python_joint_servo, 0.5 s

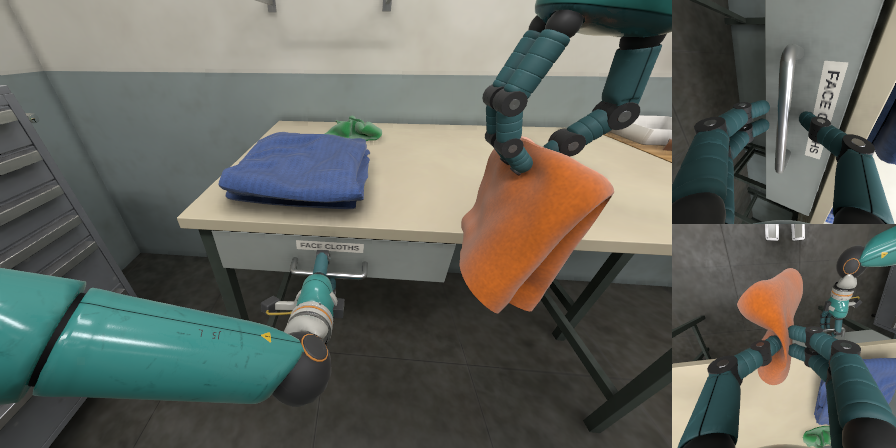R joints 92 59 -78 106 99 -79 -25, 440 -137 977, 0 11 -99, 0 99 11, 5, tips 0 -10 143, 12 11 145, -12 11 145. L joints 52 17 -92 61 -31 -63 -56, 571 66 689, 95 0 -32, 31 2 95, 32, tips 0 26 145, 12 -24 147, -12 -24 146. Torso joints 485. Base. Head 6 34. Camera 196 9 1060, 82 8 -56, 10 -99 0
right.servo_j([1.605, 1.037, -1.354, 1.846, 1.722, -1.373, -0.436])
right.gripper.move(0.005)
right.move_thumb(0.000, -0.010, 0.143)
right.move_index(0.012, 0.011, 0.145)
right.move_middle(-0.012, 0.011, 0.145)
left.servo_j([0.903, 0.294, -1.597, 1.069, -0.549, -1.096, -0.982])
left.gripper.move(0.032)
left.move_thumb(0.000, 0.026, 0.145)
left.move_index(0.012, -0.024, 0.147)
left.move_middle(-0.012, -0.024, 0.146)
torso.move(0.485)
base.move(0.000, 0.000, 0.000)
head.move(0.100, 0.600)

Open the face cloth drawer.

right.gripper.move(0.000)
right.move_thumb(0.000, 0.013, 0.130)
right.move_index(0.012, -0.008, 0.136)
right.move_middle(-0.012, -0.007, 0.136)
left.servo_j([0.905, 0.287, -1.595, 1.052, -0.548, -1.084, -0.979])
left.gripper.move(0.024)
left.move_thumb(0.000, 0.021, 0.145)
left.move_index(0.012, -0.020, 0.147)
left.move_middle(-0.012, -0.020, 0.146)
head.move(0.098, 0.600)
